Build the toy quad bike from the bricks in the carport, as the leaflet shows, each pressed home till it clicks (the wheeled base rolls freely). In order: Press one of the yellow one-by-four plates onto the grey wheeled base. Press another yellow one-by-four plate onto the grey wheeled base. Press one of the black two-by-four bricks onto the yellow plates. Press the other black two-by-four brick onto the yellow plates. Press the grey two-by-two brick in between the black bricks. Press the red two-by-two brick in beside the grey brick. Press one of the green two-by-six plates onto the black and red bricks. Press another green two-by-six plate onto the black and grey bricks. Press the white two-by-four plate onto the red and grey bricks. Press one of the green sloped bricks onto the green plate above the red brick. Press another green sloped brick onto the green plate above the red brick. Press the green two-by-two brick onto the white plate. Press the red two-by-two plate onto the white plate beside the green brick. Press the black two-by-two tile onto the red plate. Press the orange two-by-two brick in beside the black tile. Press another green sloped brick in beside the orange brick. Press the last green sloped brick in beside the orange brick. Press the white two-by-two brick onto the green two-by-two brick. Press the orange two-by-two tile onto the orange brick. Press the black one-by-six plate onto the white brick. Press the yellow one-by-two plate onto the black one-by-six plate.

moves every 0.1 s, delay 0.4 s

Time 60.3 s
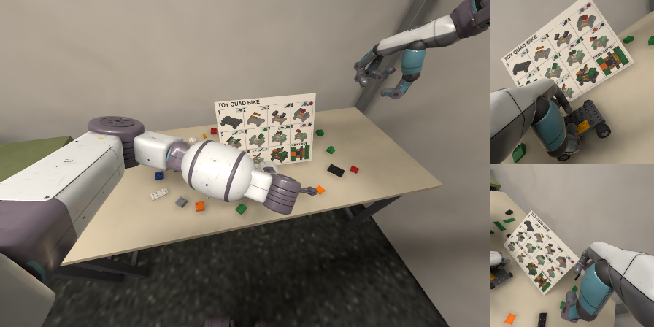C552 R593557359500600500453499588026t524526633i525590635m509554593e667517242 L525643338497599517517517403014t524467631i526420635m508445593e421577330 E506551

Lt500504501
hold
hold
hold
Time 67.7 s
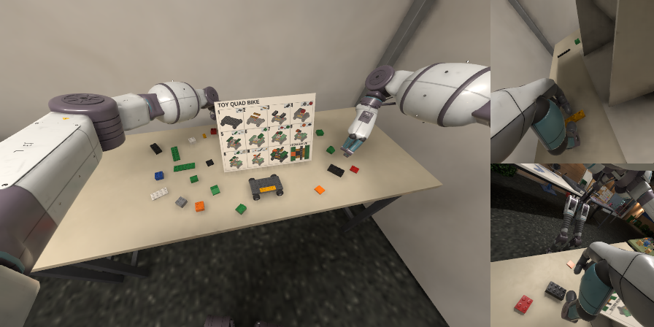C552 R608620364500600500437500422026t524526633i525590635m509554593e646541285 L490654430500600500407500464007t524461634i526422635m508446593e412562332 E506551

Lt500499499i500501500
Lt501498498i501502499m500500498
L499502500t501496498i501504498m500500497
L500498500m500500496
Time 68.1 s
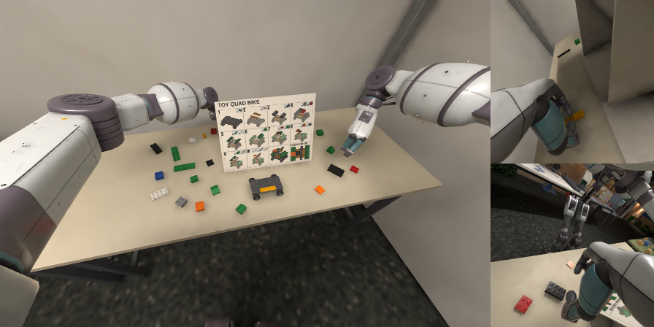C552 R608620364500600500437500422026t524526633i525590635m509555593e646541285 L490654429500600500407500464002t524459633i527427635m508446593e412562332 E506551

L500494500
L499491500m500500498
L499490501t500495498i500505498m500500498
L497488503m500500498e498490501
L495484505t501494498i501506498m500500498
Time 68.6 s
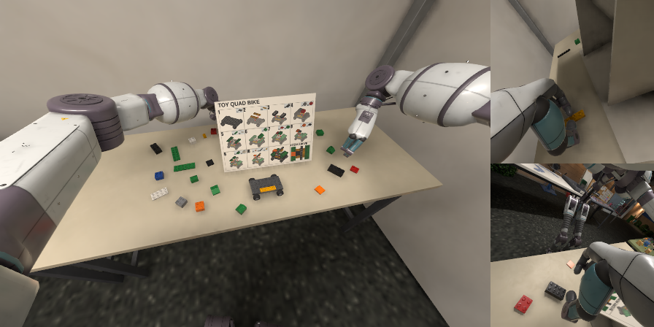C552 R608620364500600500437500422026t524526633i525590635m509555593e646541284 L490653429500600500407500464001t524459633i527428635m508445590e412562332 E506551

L488477507
L481474509t501492497i501507497m500500498
L472476509t501491496i501508496
L467484506e487493496
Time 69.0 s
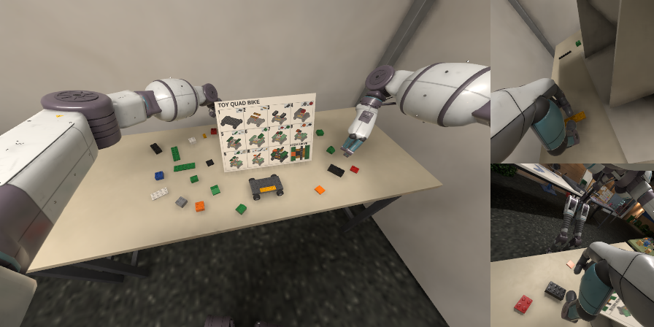C552 R608620364500600500437500422026t524526633i525590635m509555593e646541284 L490649430500600500407500464001t524459633i527428635m509445587e411559332 E506551

L464490504t502490496i502509495m500500498e484494494
L464492501e482495493
L467495492499499500500t502489495i502510494m500500498e475495489
L470494482
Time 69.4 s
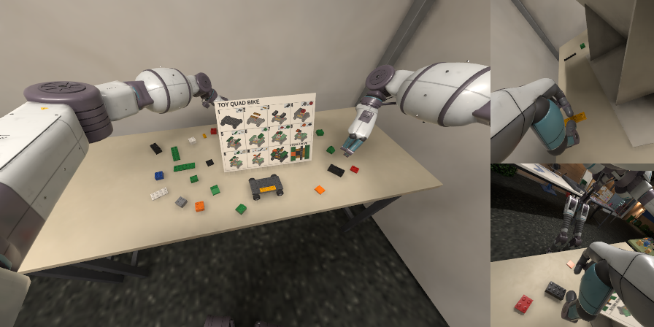C552 R608620364500600500437500422026t524526633i525590635m509555593e646541284 L482640433500600501407500464001t524458633i527429636m509445585e407555331 E506551

L473496470500498500500
L476496461500498500500t502487494i502512494m500500499
L480497454499498499500e453486471
L483498449499498499500t502486493i503513493m500499498e454485468
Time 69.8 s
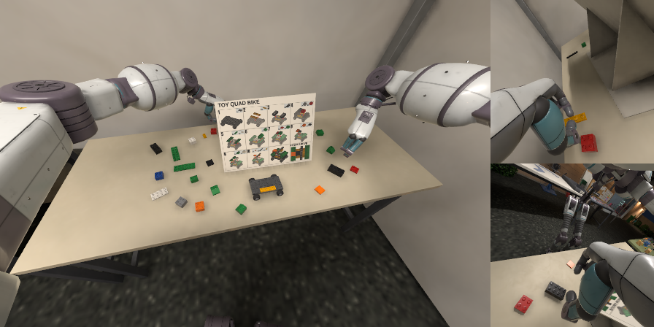C552 R608620364500600500437500422026t524526633i525590635m509555593e646541284 L468636433500600500407500464001t524458634i527429636m509445583e399553328 E506551

L485500446499498499500e457487467
L487500445499498499500e460490465
L487500445499498499500t502485493i502514492m500500498e463491464
L487500445498498500500e466491464
